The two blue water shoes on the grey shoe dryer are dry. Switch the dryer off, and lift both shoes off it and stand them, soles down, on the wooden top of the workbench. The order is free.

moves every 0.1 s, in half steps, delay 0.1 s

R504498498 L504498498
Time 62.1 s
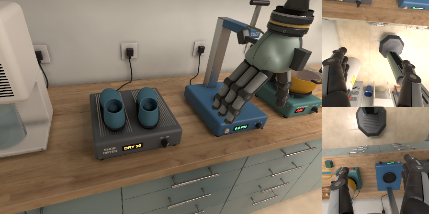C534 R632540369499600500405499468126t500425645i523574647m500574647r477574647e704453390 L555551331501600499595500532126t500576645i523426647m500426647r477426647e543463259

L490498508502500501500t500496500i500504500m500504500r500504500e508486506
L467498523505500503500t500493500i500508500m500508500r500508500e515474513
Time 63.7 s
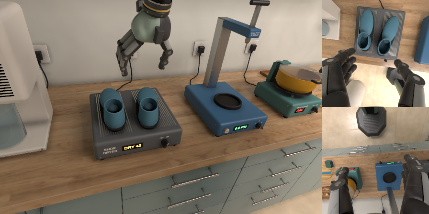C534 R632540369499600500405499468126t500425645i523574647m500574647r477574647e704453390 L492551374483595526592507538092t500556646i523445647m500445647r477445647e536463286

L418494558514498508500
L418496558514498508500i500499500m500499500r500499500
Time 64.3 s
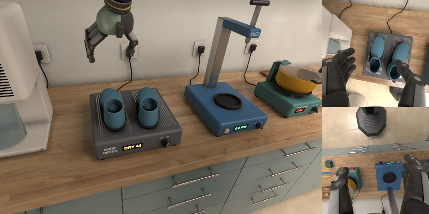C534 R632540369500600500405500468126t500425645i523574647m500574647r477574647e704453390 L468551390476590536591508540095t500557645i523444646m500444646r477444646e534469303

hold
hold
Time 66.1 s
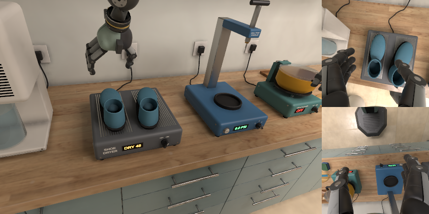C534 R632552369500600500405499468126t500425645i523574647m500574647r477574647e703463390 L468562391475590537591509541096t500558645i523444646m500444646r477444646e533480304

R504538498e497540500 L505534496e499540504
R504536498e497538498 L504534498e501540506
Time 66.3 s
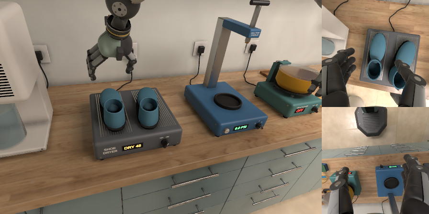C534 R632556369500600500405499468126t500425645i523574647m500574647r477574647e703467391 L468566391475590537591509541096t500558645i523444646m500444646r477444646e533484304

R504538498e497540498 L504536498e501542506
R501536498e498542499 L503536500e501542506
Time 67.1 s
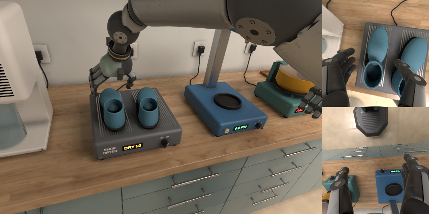C534 R632570369499600500405499468126t500425645i523574647m500574647r477574647e704483390 L468580391475590537591509541096t500558645i523444646m500444646r477444646e533500304

L504500498
hold
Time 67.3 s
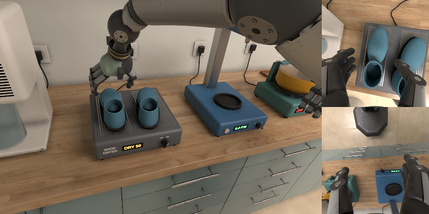C534 R633570369499600500405499468126t500425645i523574647m500574647r477574647e704482390 L468579390475590537591509541096t500558645i523444646m500444646r477444646e533499304

L503502500
L500520503
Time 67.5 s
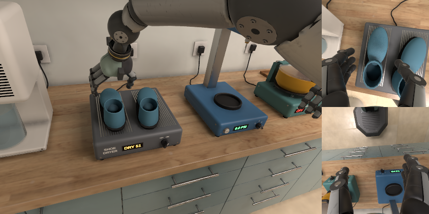C534 R633570369500600500405499468126t500425645i523574647m500574647r477574647e704482390 L468580391475590537591509541096t500558645i523444646m500444646r477444646e533499304

L499542509
L498558510
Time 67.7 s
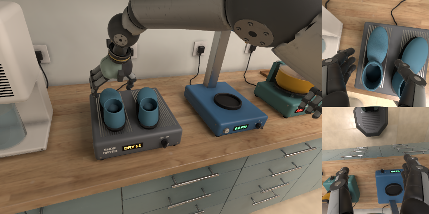C534 R633570369499600500405499468126t500425645i523574647m500574647r477574647e704482390 L468583391475590537591509540096t500558645i523444646m500444646r477444646e533500305

L495560511502502501500
L497556508
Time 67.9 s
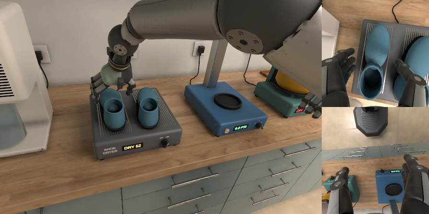C534 R633570369499600500405499468126t500425645i523574647m500574647r477574647e704483390 L467590393475590536591509540096t500558645i523444646m500444646r477444646e532503307

L499546504
L500538503
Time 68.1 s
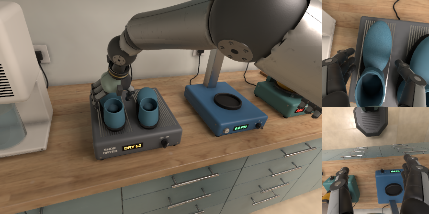C534 R632570369500600500405499468126t500425645i523574647m500574647r477574647e704483390 L466596394476590537591509540096t500558645i523444646m500444646r477444646e531506308

R504498498 L502534501
L502520501
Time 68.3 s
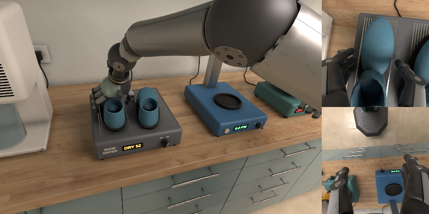C534 R633570369499600500405499468126t500425645i523574647m500574647r477574647e704483390 L466600394475590537591509540096t500558645i523444646m500444646r477444646e530509310

hold
hold
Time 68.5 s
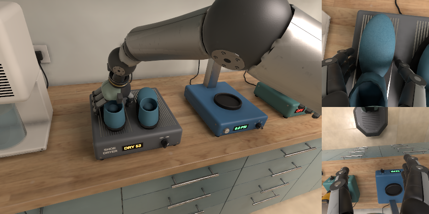C534 R632570369499600500405499468126t500425645i523574647m500574647r477574647e704482390 L466602395475590537591509540096t500558645i523444646m500444646r477444646e530510311

Lt500499500i500502500m500502500r500502500
L502498497t500495500i500505500m500505500r500505500
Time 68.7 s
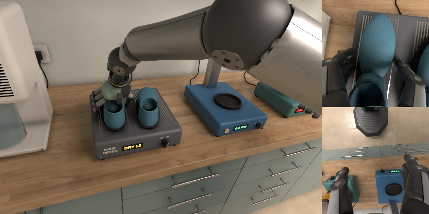C534 R632570369499600500405499468126t500425645i523574647m500574647r477574647e704482390 L466602395475589537591509540096t500558645i523444646m500444646r477444646e530510311

Li500505500m500505500r500505500
Li500505500m500505500r500505500
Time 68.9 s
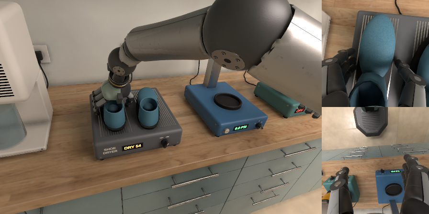C534 R633570369499600500405499468126t500425645i523574647m500574647r477574647e704482390 L466602394475589537591509540091t500556645i523446646m500446646r477446646e530510311

Li500506500m500506500r500506500
Lt500498500r500501500
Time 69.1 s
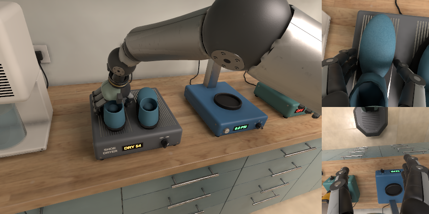C534 R632570369500600500405499468126t500425645i523574647m500574647r477574647e704482390 L466602394475589537591509540087t500554645i523449646m500449646r477448646e530510311

Lt500497500i500505500m500505500
Lt500501500i500505500m500505500
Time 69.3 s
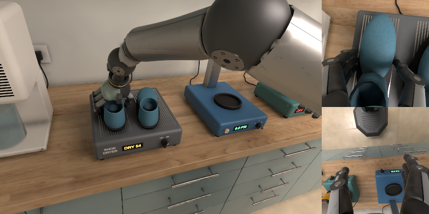C534 R632570369500600500405499468126t500425645i523574647m500574647r477574647e704482390 L465602394475589537591509540083t500553645i523452646m500452646r477449646e530510311

Li500505500m500505500
Li500505500m500505500
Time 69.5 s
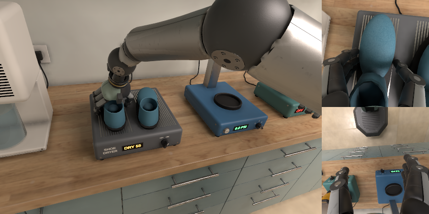C534 R633570369499600500405499468126t500425645i523574647m500574647r477574647e704482390 L466602394475589537591509540080t500553645i523455646m500455646r477448646e530510311

Li500505500m500505500
Lt500501500i500500501m500505500
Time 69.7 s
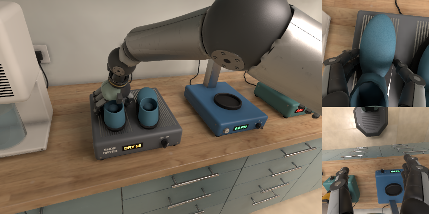C534 R632570369500600500405499468126t500425645i523574647m500574647r477574647e704482390 L466602394475589537591509540078t500554645i523457646m500458646r477448646e530510311

Li500499500m500505500
Lt500491500i500503500m500502500r500503500
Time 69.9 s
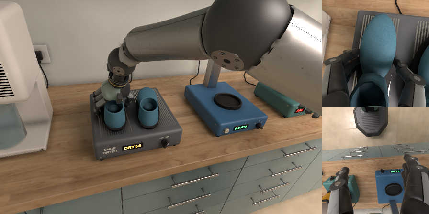C534 R632570369500600500405499468126t500425645i523574647m500574647r477574647e704482390 L465602394475589537591509540078t500555645i523457647m500459646r477448646e530510311

Lt500485500i500507500m500505500r500507501
Lt500480499i500509499m500508499r500509500
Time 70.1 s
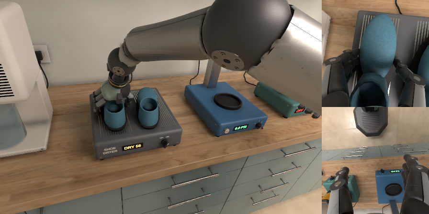C534 R632570369500600500405499468126t500425645i523574647m500574647r477574647e704482390 L466602394475589537591509540076t500553645i523458647m500459647r477449646e530510311

Lm500510499
Lt500482499i500510499m500511499r500510500
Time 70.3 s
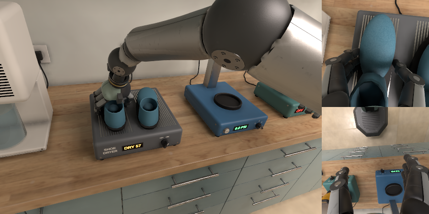C534 R633570369499600500405499468126t500425645i523574647m500574647r477574647e704482390 L466602394475589537591509540073t500550645i523459647m500459647r477451647e530510311

Li500510499m500511499
L504498498t500483499
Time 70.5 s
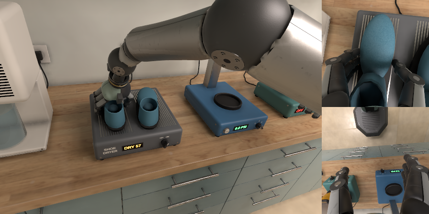C534 R632570369500600500405499468126t500425645i523574647m500574647r477574647e704482390 L466602395475590537591508540071t500549645i523460647m500460647r477452646e530510311

hold
hold
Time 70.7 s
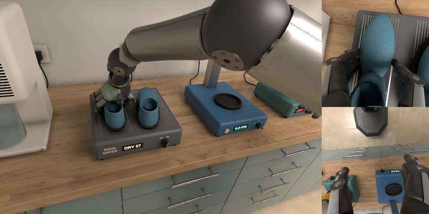C534 R632570369500600500405499468126t500425645i523574647m500574647r477574647e704482390 L466603395475589537591509540068t500548645i523460647m500462647r477453647e530510311

Lt500483499i500511499m500511499r500509500
hold
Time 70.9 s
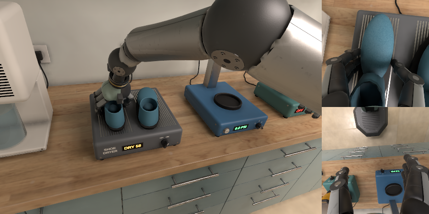C534 R632570369499600500405499468126t500425645i523574647m500574647r477574647e704482390 L466603395475589537591509540066t500547645i523461646m500462647r477454647e530510311

hold
hold
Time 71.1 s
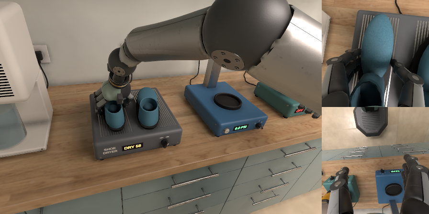C534 R632570369499600500405499468126t500425645i523574647m500574647r477574647e704482390 L466603394475590537591509540064t500546645i523462647m500464647r477455647e530510311

hold
L504498498t500483498i500511498m500510498r500508499
